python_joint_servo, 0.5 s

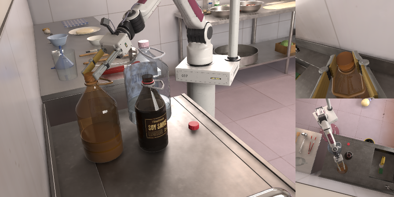R joints 9 37 78 -91 2 -88, 845 -140 324, 89 -18 -42, -20 -98 -1, 42. Camera 1620 459 674, -80 -41 -44, -42 91 -8
arm.servo_j([0.155, 0.640, 1.369, -1.580, 0.040, -1.536])
arm.gripper.move(0.042)

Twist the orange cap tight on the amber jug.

arm.servo_j([0.032, 0.695, 1.259, -1.329, 0.430, -1.624])
arm.gripper.move(0.059)
